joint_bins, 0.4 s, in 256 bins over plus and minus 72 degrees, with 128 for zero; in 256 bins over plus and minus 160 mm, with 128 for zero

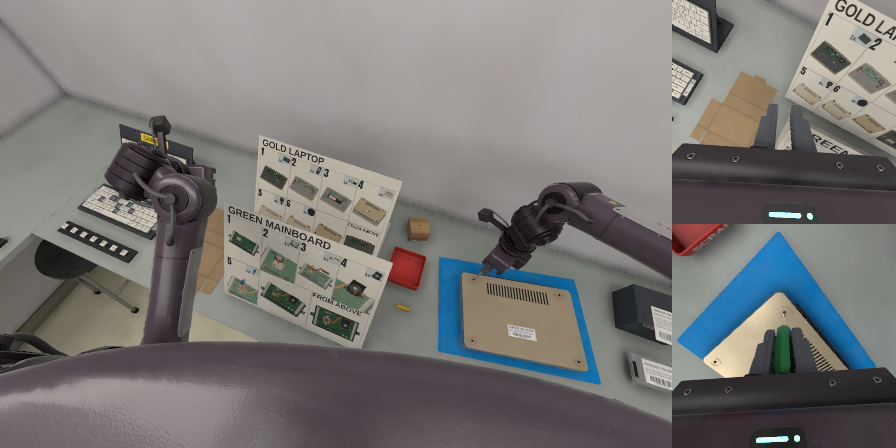R joints 56 60 -82 83 -66 -14 -119, 452 -365 123, 0 0 -100, 75 -66 0, 18. L joints 4 9 0 123 67 -95 122, 495 330 330, 56 6 -83, 10 -99 0, 14. Torso joints 917. Base. Camera 124 5 813, 52 5 -85, 9 -100 0

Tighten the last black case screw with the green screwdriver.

128 128 127 127 129 128 118 0 128 128 128 128 128 128 128 33 128 128 128 128
